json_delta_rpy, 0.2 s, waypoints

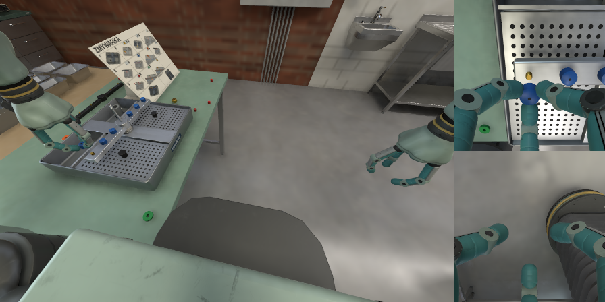R 410 -382 103, 0 0 -100, -87 50 0, 48, tips 0 -32 147, 28 16 147, -28 16 147. L 299 480 149, 0 -1 -100, 86 51 0, 14, tips 0 16 146, 14 -8 146, -12 -7 146. Base. Camera 98 16 472, 62 12 -78, 20 -98 0

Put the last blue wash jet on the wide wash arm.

{"right": {"position": {"x": 0.1, "y": 0.0, "z": -0.1}, "rotation": {"roll": 0.3, "pitch": -0.3, "yaw": 0.0}, "thumb": {"thumb_x": 0.0, "thumb_y": -0.4, "thumb_z": -0.1}, "index": {"index_x": 0.1, "index_y": 0.0, "index_z": -0.1}, "middle": {"middle_x": -0.8, "middle_y": -0.6, "middle_z": -0.1}}, "left": {"position": {"x": 0.2, "y": -0.4, "z": -9.8}, "rotation": {"roll": -0.1, "pitch": 0.1, "yaw": -0.6}, "grip": 0.00, "thumb": {"thumb_x": 0.0, "thumb_y": -10.1, "thumb_z": -5.0}, "index": {"index_x": -14.0, "index_y": 7.5, "index_z": -8.1}, "middle": {"middle_x": 13.4, "middle_y": 8.1, "middle_z": -8.1}}}
